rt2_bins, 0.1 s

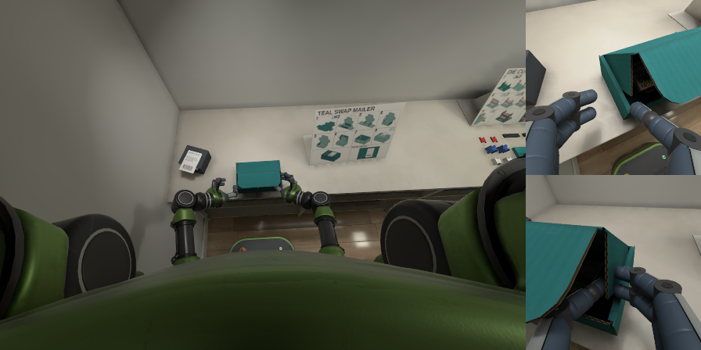R 438 -106 102, 83 31 -46, 35 -94 0, 1, tips 0 -10 144, 12 9 147, -12 7 145. L 402 133 134, 66 -31 -68, -45 -89 -4, 39, tips 0 29 145, 12 -27 146, -12 -27 146. Base. Camera 89 -3 978, 39 -2 -92, -6 -100 0

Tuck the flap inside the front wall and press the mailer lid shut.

0 128 128 128 128 128 128 255 128 128 128 128 128 128 128 128 128 129 126 136 139 128 118 166 128 128 128 128 128 128 128 128 128 128 128 128
